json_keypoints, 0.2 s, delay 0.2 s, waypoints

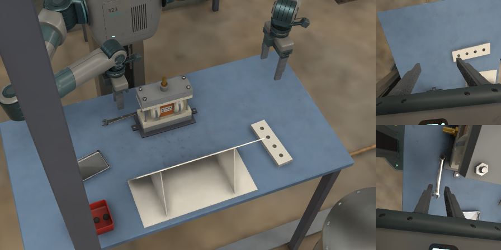R 390 -135 982, 0 -1 -100, 100 1 0, 32. L 538 399 1119, 0 0 -100, 100 -3 0, 98. Base. Camera 1532 -394 2420, -53 26 -81, 39 92 3
{"right": {"points": [390.7, -133.7, 1102.4, 364.5, -135.1, 982.5, 416.5, -134.6, 982.4]}, "left": {"points": [538.5, 399.1, 1239.2, 597.1, 396.7, 1119.0, 479.4, 400.7, 1119.3]}, "base": [0.0, 0.0, 0.000]}

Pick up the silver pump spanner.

{"right": {"points": [389.9, -133.5, 1098.5, 364.0, -134.8, 978.5, 416.0, -134.3, 978.6]}, "left": {"points": [538.7, 399.1, 1239.2, 597.3, 397.3, 1119.1, 479.6, 400.6, 1119.4]}, "base": [0.1, 0.0, 0.000]}
